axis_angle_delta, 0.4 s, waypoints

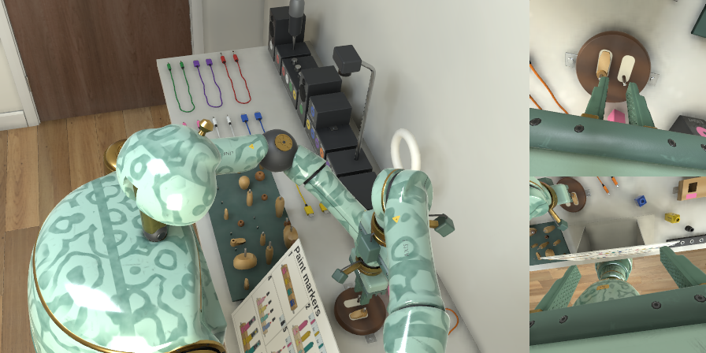R 411 -132 455, 0 0 -100, 0 -100 0, 110. L 534 52 74, 1 1 -100, 7 100 1, 26. Base. Camera 1 -618 1322, 26 64 -72, 94 -33 4

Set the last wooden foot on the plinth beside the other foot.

right position: 0.0 0.1 0.0; rotation: -0.98 -0.20 0.00 0.1
left position: -0.4 14.4 1.9; rotation: -0.05 0.19 0.98 2.1
base: 0.0 0.0 0.0
